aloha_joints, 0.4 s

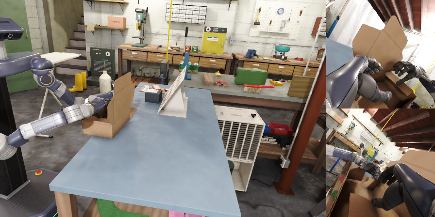R joints 18 67 -55 68 116 -56 -58, 559 91 106, 7 68 -73, 8 73 68, 47, tips 15 16 125, 21 77 125, 4 78 125, -12 78 121, -27 80 109. L joints 55 44 -38 72 118 -75 -5, 545 234 100, -6 -99 -14, -93 11 -35, 59, tips 18 -8 125, 21 -83 126, 4 -83 126, -12 -83 122, -24 -85 109. Torso joints 396. Base. Camera 1120 -826 575, -23 90 -38, 96 27 7
[0.953, 0.770, -0.659, 1.256, 2.056, -1.308, -0.081, 0.62, 0.018, -0.008, 0.125, 0.021, -0.083, 0.126, 0.004, -0.083, 0.126, -0.012, -0.083, 0.122, -0.024, -0.085, 0.109, 0.313, 1.169, -0.963, 1.179, 2.025, -0.980, -1.013, 0.48, 0.015, 0.016, 0.125, 0.021, 0.077, 0.125, 0.004, 0.078, 0.125, -0.012, 0.078, 0.121, -0.027, 0.080, 0.109, 0.396, 0.000, 0.000, 0.000]

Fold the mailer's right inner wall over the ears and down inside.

[0.947, 0.758, -0.652, 1.241, 2.064, -1.318, -0.114, 0.17, 0.018, -0.041, 0.119, 0.021, -0.063, 0.123, 0.004, -0.071, 0.124, -0.012, -0.081, 0.122, -0.027, -0.083, 0.109, 0.313, 1.167, -0.962, 1.175, 2.025, -0.982, -1.015, 0.56, 0.016, 0.008, 0.124, 0.021, 0.077, 0.125, 0.004, 0.078, 0.125, -0.012, 0.078, 0.121, -0.027, 0.079, 0.110, 0.395, 0.000, 0.000, 0.000]
